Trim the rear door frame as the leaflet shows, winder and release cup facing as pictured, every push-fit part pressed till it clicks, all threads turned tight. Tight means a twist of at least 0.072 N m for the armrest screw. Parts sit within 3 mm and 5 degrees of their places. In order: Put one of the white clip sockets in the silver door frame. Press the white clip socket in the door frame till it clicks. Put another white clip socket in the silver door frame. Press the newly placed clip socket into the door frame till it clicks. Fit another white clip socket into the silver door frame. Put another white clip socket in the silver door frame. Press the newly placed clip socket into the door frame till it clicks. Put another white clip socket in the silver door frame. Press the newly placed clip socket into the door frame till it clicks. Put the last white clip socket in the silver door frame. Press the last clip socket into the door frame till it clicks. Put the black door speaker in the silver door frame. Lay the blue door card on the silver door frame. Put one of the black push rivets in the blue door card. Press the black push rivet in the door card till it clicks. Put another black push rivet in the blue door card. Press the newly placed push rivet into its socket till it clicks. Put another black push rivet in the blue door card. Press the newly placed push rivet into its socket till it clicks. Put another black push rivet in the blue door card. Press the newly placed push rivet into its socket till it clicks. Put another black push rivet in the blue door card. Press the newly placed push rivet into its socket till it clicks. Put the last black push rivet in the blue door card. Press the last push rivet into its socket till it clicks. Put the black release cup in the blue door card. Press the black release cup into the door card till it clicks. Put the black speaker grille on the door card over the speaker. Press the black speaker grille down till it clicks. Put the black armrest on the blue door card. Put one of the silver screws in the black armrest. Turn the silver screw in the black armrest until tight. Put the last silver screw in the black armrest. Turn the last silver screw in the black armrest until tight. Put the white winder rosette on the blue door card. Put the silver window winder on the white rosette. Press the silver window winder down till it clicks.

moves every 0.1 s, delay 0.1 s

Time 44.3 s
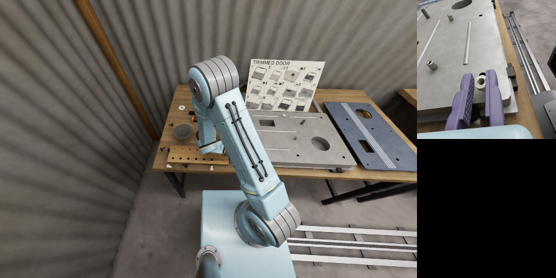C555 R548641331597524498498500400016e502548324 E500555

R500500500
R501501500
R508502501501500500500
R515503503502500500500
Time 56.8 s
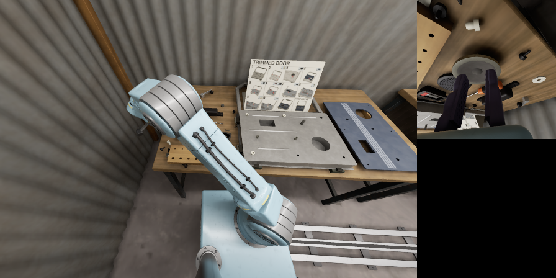C555 R442639361522596519435500576024e478550301 E500555

R501503502501547496500
R500504501501547496500
R500505502500548495500
R499506502499547495500
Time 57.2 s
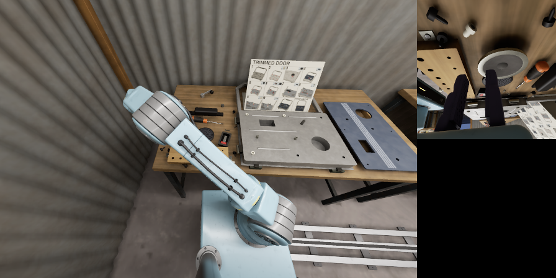C555 R442641361535594500502500600024e471562305 E500555

R498508502498545496500
R497509501498541497500
R498514501499532498500
R499518500499521499500
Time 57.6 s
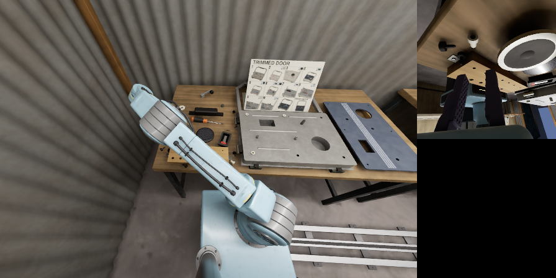C555 R441643362533591476557500582024e469571312 E500555

R500519500499511499500
R500516500
R499510499
R500503500500500501500
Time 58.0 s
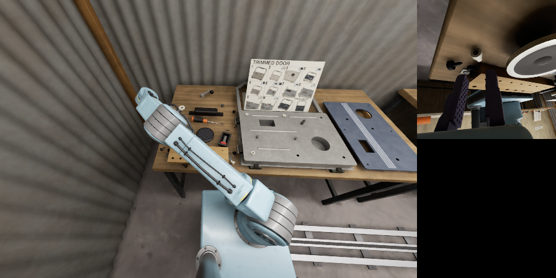C555 R441651362529590469573500569024e468577315 E500555

hold
hold
R500503498
R501508497
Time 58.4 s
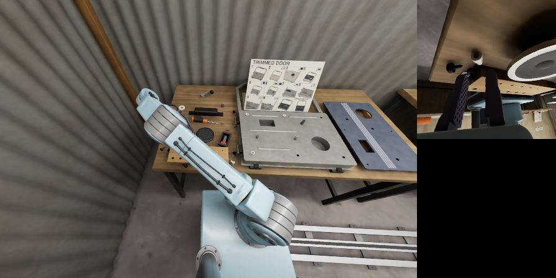C555 R441652362529591469573500569024e468577315 E500555

R502514495500500499500
R503517494
R502515495
R501510497499499500500
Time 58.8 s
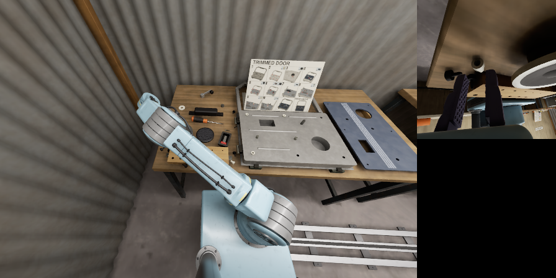C555 R442658360530590469573500569024e467579314 E500555

R501507499
R500507500500500500500
R500507500
R500507500
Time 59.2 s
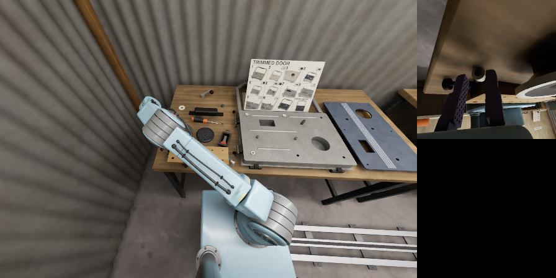C555 R442661360530590468572500569024e466580314 E500555

hold
R500502500
R500500500500500500476
hold
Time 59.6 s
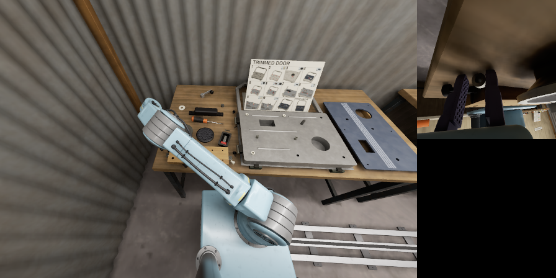C555 R442663359530590469572500569024e466581314 E500555

R500500500
hold
hold
hold
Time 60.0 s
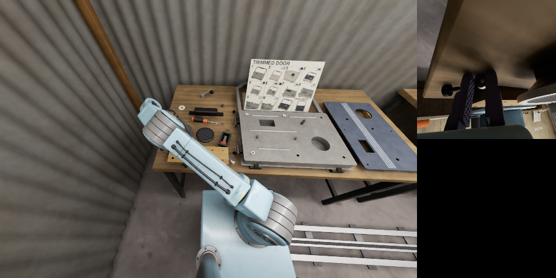C555 R442663359530590468572500569016e466581314 E500555

R500490500
R502479500
R511468501501500501500
R523460502503501502500
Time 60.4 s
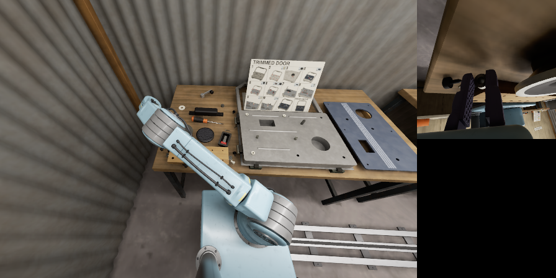C555 R443657359530590469572500569016e468575313 E500555

R536456503505501504500
R547456504506501505500
R553463505506501506500
R557471506507502506500
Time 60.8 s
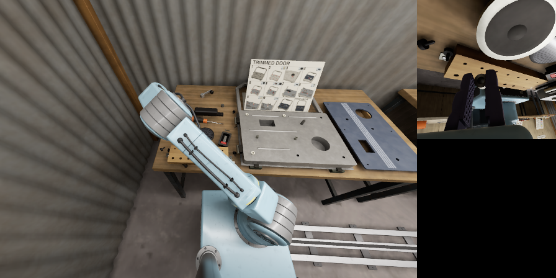C555 R457641361524594474573500568016e476558308 E500555

R561482506508502507500e538459491
R564490506510502508500
R565496507510502508500
R566498507511502508500
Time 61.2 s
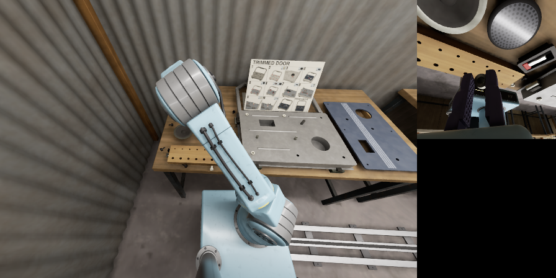C555 R483632364512598485575500566016e492540304 E500555

R566499507511502508500
R566499506511503508500
R567500507511503508500
R567500506511502508500
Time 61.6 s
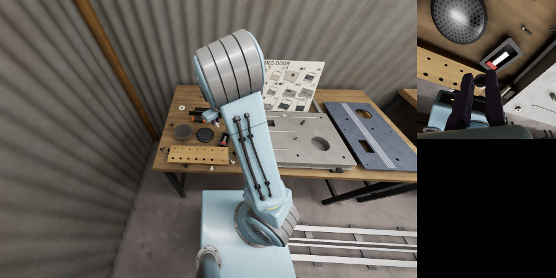C555 R516632369497600503578500563016e516528305 E500555

R561499506510501508500
R558499506509502507500
R556499505509502507500
R555499505509502507500
